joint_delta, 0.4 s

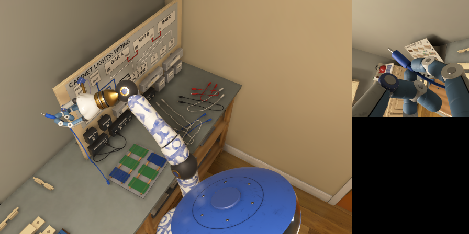R joints 7 7 2 48 54 70 137, 548 147 656, 66 71 -26, -18 -19 -97, 16, tips 0 28 102, 9 5 144, -9 5 144. Torso joints 479. Base. Camera -122 434 1360, 36 -54 -76, -83 -55 0

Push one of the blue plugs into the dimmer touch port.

R502500499500503502499485t500500500i489499495m510499495 B500539500
